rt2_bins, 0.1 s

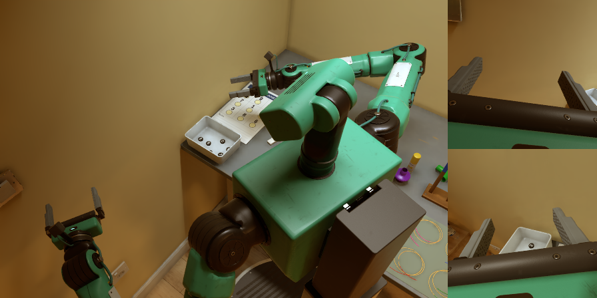R 598 -172 240, 58 79 -20, 77 -62 -18, 85. L 433 473 323, 97 -24 -7, -23 -97 6, 110. Base. Camera -268 441 1213, 53 -34 -78, -58 -81 -4

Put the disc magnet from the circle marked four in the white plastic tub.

0 133 120 121 123 133 117 77 128 128 128 128 128 128 0 128 128 128
